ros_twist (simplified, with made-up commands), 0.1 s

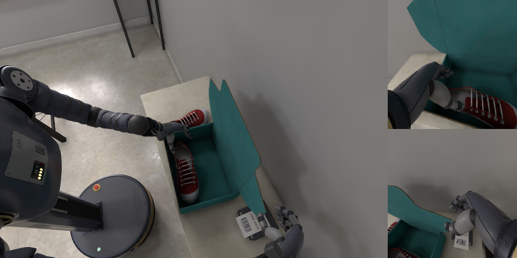R 717 -292 349, 1 72 -69, 100 0 1, 36, tips 15 21 124, 21 72 125, 4 73 125, -12 73 122, -27 75 109. L 541 67 159, 23 -39 -89, -85 -53 1, 84, tips 15 3 125, 21 -96 126, 4 -96 126, -13 -97 122, -28 -97 106. Base. Camera 496 -300 950, 13 47 -88, 97 -26 0

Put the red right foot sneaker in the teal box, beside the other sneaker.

right_twist: {linear: {x: 0.000, y: 0.000, z: 0.000}, angular: {x: 0.00, y: 0.00, z: 0.00}}
right_gripper: {position: 0.036}
right_thumb: {thumb_x: 0.000, thumb_y: 0.000, thumb_z: 0.000}
right_index: {index_x: 0.000, index_y: 0.000, index_z: 0.000}
right_middle: {middle_x: 0.000, middle_y: 0.000, middle_z: 0.000}
right_ring: {ring_x: 0.000, ring_y: 0.000, ring_z: 0.000}
right_little: {little_x: 0.000, little_y: 0.000, little_z: 0.000}
left_twist: {linear: {x: 0.000, y: 0.083, z: 0.019}, angular: {x: 0.06, y: -0.01, z: 0.73}}
left_gripper: {position: 0.088}
left_thumb: {thumb_x: 0.000, thumb_y: 0.000, thumb_z: 0.000}
left_index: {index_x: 0.000, index_y: 0.000, index_z: 0.000}
left_middle: {middle_x: 0.000, middle_y: 0.000, middle_z: 0.000}
left_ring: {ring_x: 0.000, ring_y: 0.000, ring_z: 0.000}
left_little: {little_x: 0.000, little_y: 0.000, little_z: 0.000}
cmd_vel: {linear: {x: 0.000, y: 0.000}, angular: {z: 0.00}}
